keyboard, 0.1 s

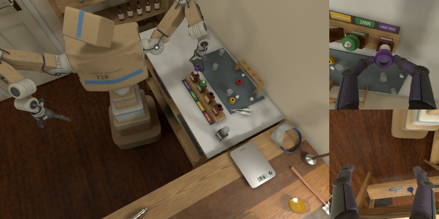R -620 960 380, 0 100 0, 97 0 25, 126, tips 0 -74 146, 0 74 147. L 202 968 765, 1 100 0, -65 0 76, 35, tips 0 26 145, 0 -26 146. Base. Camera 1145, -1 90 43, 100 1 0

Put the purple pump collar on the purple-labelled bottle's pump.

L> f1 x15
